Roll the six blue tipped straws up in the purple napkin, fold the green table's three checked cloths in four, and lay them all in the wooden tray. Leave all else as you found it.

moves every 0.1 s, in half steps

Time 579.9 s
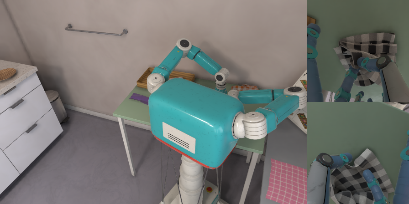C539 R593760506498600503439497579028t500479623i593500611m500521623r408500612e656689471 L587750545500600500570500571000t500508620i575500622m500498625r420500620e533664580

R492502504502510501500
R493502502502510501500
R493502502502510501500
R493502502502510501500
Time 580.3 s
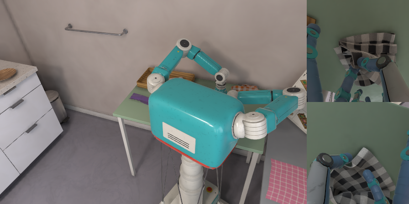C539 R591761506498600504445495584028t500479623i593500611m500521623r408500612e655690472 L587750545500600500570500571000t500508620i575500622m500498625r420500620e533664580

R493502502502510501500
R493502502500508500500
R492504504500508500500
R494510505500506500500
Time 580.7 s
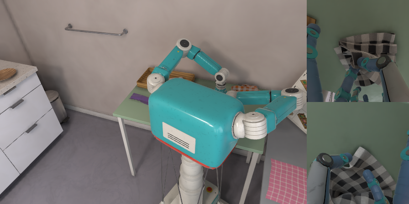C539 R590762507497600504451495587028t500479623i593500611m500521623r408500612e654692473 L587750545500600500570500571000t500508620i575500622m500498625r420500620e533664580

R494516505
R494520505
R496522502
R498520499
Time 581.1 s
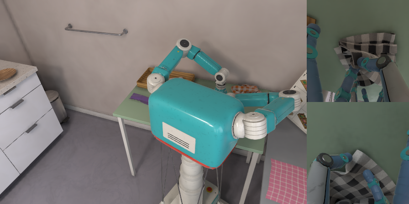C539 R589768509497600504451495587028t500479623i593500611m500521623r408500612e653695474 L587750545500600500570500571000t500508620i575500622m500498625r420500620e533664580

R498514499e496508502
R498510499e500502500
hold
hold
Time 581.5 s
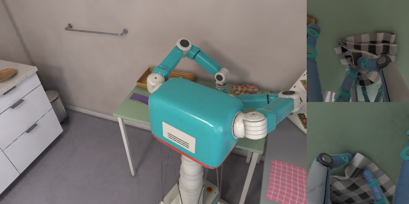C539 R589770509497600504451495587028t500479623i593500611m500521623r408500612e653696475 L587750545500600500570500571000t500508620i575500622m500498625r420500620e533664580

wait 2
R498500499
hold
R498502499
R498502499
